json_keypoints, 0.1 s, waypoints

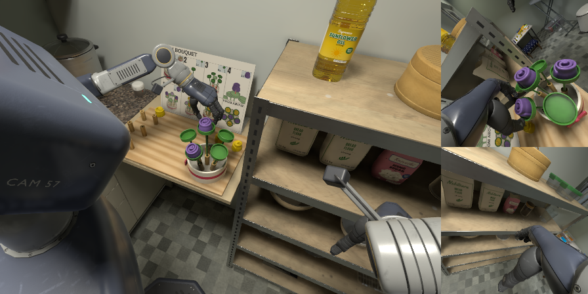R 421 -241 285, 9 14 -99, 98 -18 7, 96, tips 15 -12 123, 21 106 124, 4 106 125, -13 107 122, -28 104 102. L 480 286 199, 18 -4 -98, -42 90 -11, 48, tips 15 -15 124, 24 -79 125, 6 -79 125, -10 -40 64, -22 -40 56. Base. Camera 97 -196 699, 47 50 -72, 75 -66 3
{"right": {"points": [410.5, -258.0, 403.4, 364.5, -230.3, 281.4, 478.4, -251.1, 288.9], "thumb": [15.0, -12.1, 123.1], "index": [21.1, 105.6, 124.2], "middle": [4.0, 106.3, 125.3], "ring": [-12.5, 106.7, 121.6], "little": [-28.1, 104.4, 102.2]}, "left": {"points": [458.9, 290.7, 317.1, 465.9, 316.5, 195.2, 494.5, 254.8, 203.0], "thumb": [14.8, -15.3, 124.2], "index": [23.9, -78.8, 125.4], "middle": [6.3, -78.7, 125.4], "ring": [-9.7, -40.1, 64.2], "little": [-21.8, -40.1, 55.8]}, "base": [0.0, 0.0, 0.000]}

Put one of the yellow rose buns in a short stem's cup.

{"right": {"points": [410.3, -258.0, 403.4, 364.6, -230.3, 281.3, 478.4, -251.3, 289.0], "thumb": [14.9, -12.0, 123.1]}, "left": {"points": [473.7, 294.7, 330.6, 481.8, 322.7, 208.7, 512.1, 257.3, 217.3], "thumb": [14.8, -12.5, 124.2], "index": [23.9, -79.1, 125.4], "middle": [6.3, -81.7, 125.4], "ring": [-9.7, -39.9, 65.4], "little": [-21.8, -40.2, 57.0]}, "base": [-0.3, 0.1, 0.000]}
